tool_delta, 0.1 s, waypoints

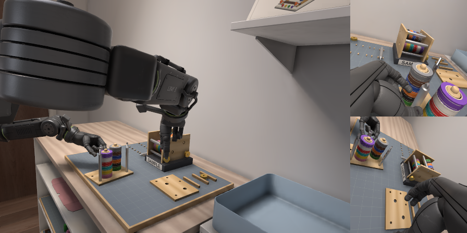R -13 211 592, 0 100 0, -8 0 100, 53, tips 13 6 104, 20 72 105, 5 72 105, -8 34 56, -18 32 50. L -258 311 803, 62 52 -59, -68 -3 -74, 15, tips 13 -20 105, 13 -59 105, 5 -36 62, -8 -34 55, -18 -32 50. Base. Camera 401, 1 20 98, 100 -6 0

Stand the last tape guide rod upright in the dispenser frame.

R500500500501500499501t499499500i500499500m500499500r500500500l500500500 L500500476500501500499t500500500i499499501m500500499r500500500l500500499 B500500500
